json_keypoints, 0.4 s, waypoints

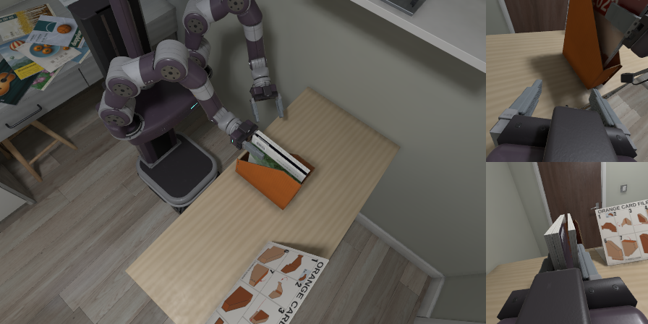R 538 36 227, 100 -3 5, -3 -100 0, 40. L 433 219 138, 74 -49 -47, -55 -84 1, 94. Base. Camera 717 -399 1013, -23 40 -89, 76 64 9
{"right": {"points": [418.7, 39.1, 220.7, 539.3, 66.2, 226.5, 537.7, 6.0, 226.5]}, "left": {"points": [343.9, 277.8, 194.1, 401.3, 171.6, 138.6, 463.8, 267.0, 137.8]}, "base": [0.0, 0.0, 0.000]}

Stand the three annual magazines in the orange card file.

{"right": {"points": [330.1, 35.7, 232.9, 451.0, 82.7, 239.5, 448.7, -16.7, 239.5]}, "left": {"points": [343.2, 277.9, 194.6, 400.6, 171.8, 139.0, 463.1, 267.2, 138.3]}, "base": [-0.1, 0.0, 0.000]}
